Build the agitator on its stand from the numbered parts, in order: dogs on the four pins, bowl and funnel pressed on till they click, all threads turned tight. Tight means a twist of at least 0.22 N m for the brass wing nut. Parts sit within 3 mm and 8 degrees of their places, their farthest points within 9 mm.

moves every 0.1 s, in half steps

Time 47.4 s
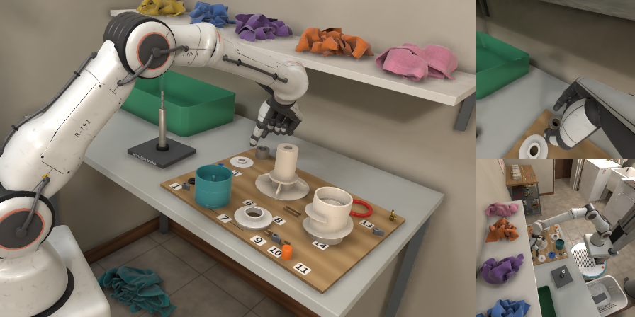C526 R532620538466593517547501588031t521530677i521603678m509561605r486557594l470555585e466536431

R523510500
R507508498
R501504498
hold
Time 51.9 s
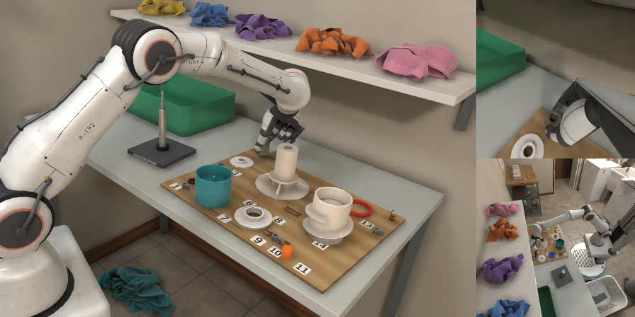C526 R534625538467593518549500587020t521538676i522595678m509564590r486559580l469559573e467538432

R457442495
R437432496501496498500r500502499
R425434495500492500500
R417434494499492502500
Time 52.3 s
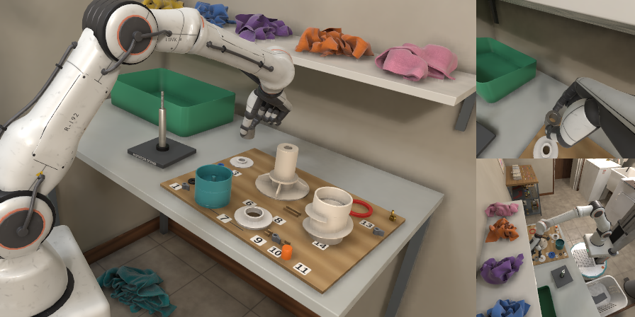C526 R520611538467593518546499589021t521538676i522595678m509564589r486561580l469559572e458528427

R415436494499492502500
R412438495499492502500
R410440494499492502500
R410440494499492502500
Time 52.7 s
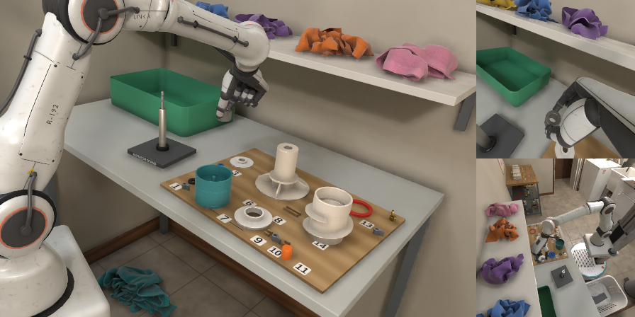C526 R500598537466593516542499591021t521538676i522595678m509564589r486561580l469559572e445520420

R410440494499492502500
R412442495499492502500
R408442494499492502500
R409444492499492502500
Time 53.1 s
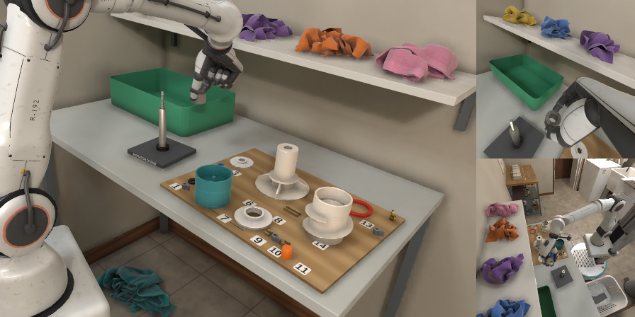C526 R481586536465593514537499593021t521538676i522595678m509564589r486561580l469559572e435515413

R408444494499492502500
R410452494499492502500
R415462494
R434480494
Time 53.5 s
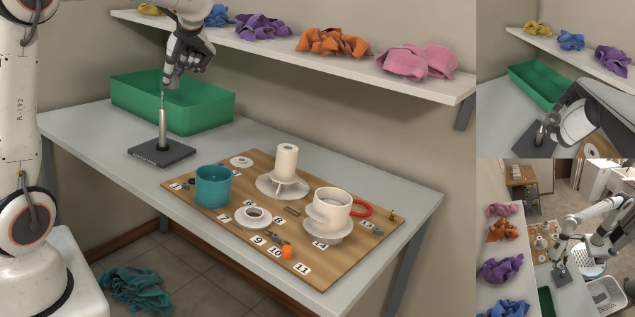C526 R462577535465593513533499594021t521538676i522595678m509564589r486561580l469559572e426512405

R453494495500498500500
R476506495
R493508497
R501506498
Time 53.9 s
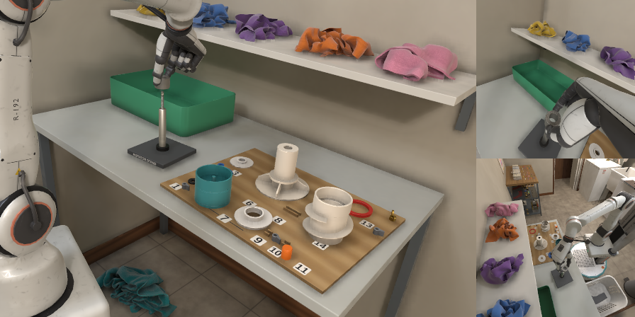C526 R457579535465593512533500594021t521538676i522595678m509564589r486561580l469559572e424511403

hold
R501498496
hold
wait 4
R501498496
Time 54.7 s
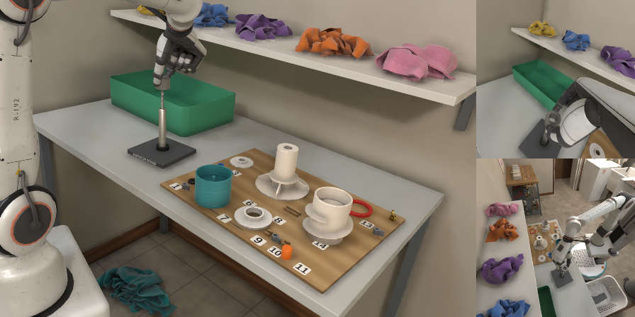C526 R457579535465593512533500595021t521538676i522595678m509564589r486561580l469559572e424512403

hold
hold
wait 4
R501512498
R501528498502500501500
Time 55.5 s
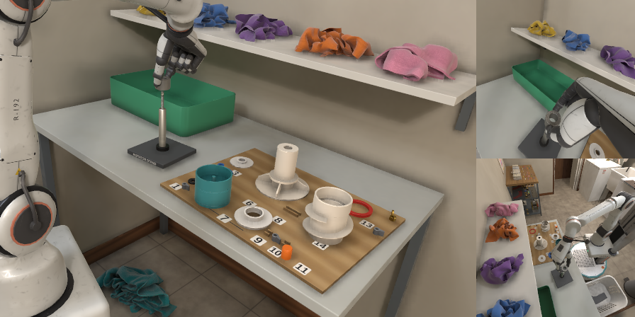C526 R458580534465593512533500595021t521538676i522595678m509564589r486561580l469559572e424512403

R499548497
R499558497503500499500
R501552498503500499500
R501536496
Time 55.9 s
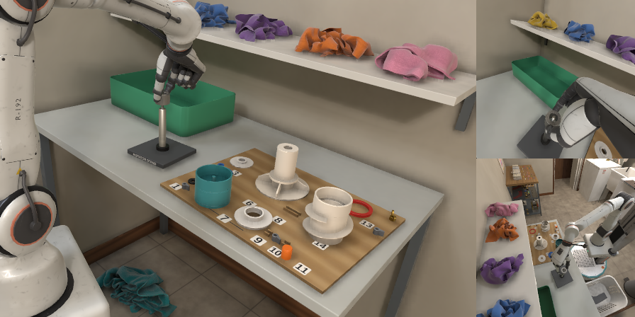C526 R457591535465593513532499595021t521538676i522595678m509564589r486561580l469559572e425512404

R501524496
R500524496
R499534497
R501550498
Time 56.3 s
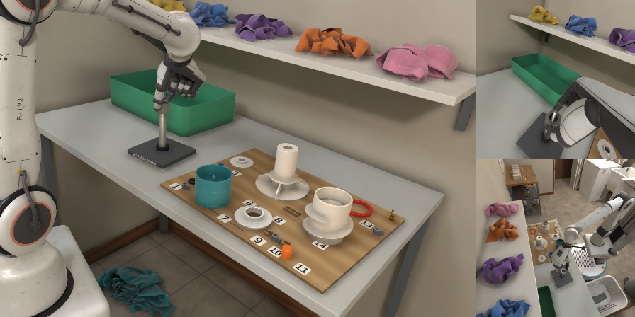C526 R457598534465593514532498595021t522538676i522595678m509564589r486561580l469559572e426512406

R501562498
R501568498
R501568498
R501566498503502499500
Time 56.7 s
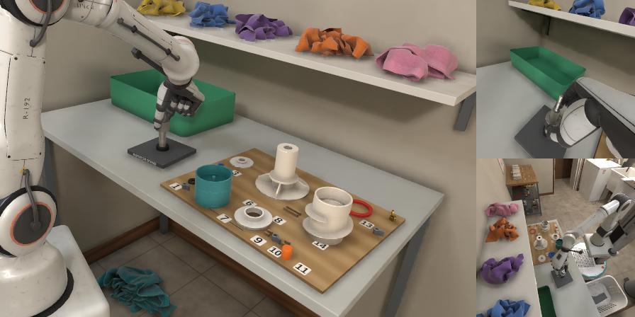C526 R457613535465593513532499595021t522538676i522595678m509564589r486561580l469559572e428513410

R501556498
R501544498
R501526498
R501514498
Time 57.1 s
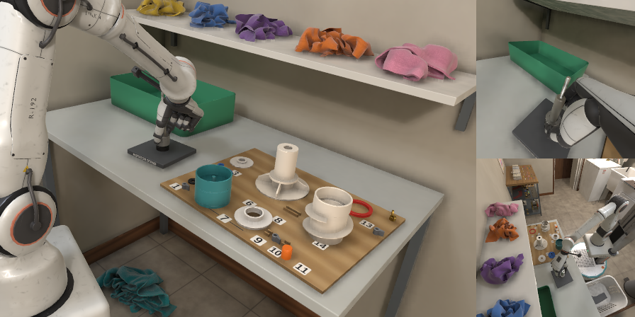C526 R457623535465593514533498594021t522538676i522595678m509564589r486561580l469559572e430514414

hold
hold
hold
R499498497500504500500t500509498i501492498
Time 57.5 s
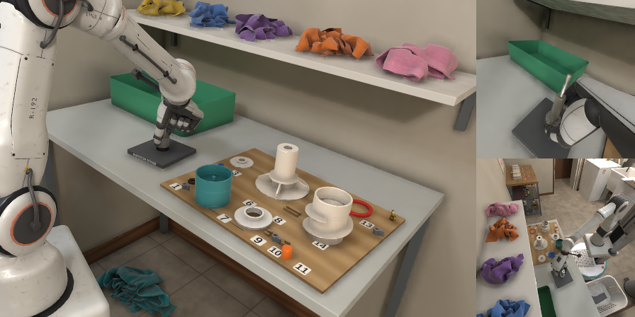C526 R457624534465593515533498594021t522538676i522595678m509564589r486561580l469559572e431515414

R499498497500508500500t501500500i500499500
R499498497500510500500t500499500i500501500
R501496496500510500500t500499500i500501500
R499488497t500498500i500502500
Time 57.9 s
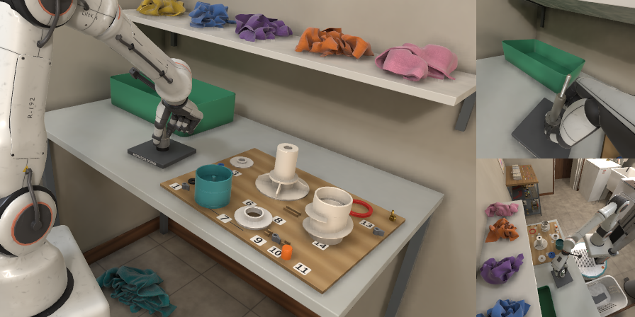C526 R458624534466593517539498592024t522536677i521597678m509564589r486561580l469559572e429514413

R499476497t500498500i500502500
R499456497t500497500i500503500
R501438498m500498506r500497504l501498504
R498422499497498490500m500497510r500495505l500498504
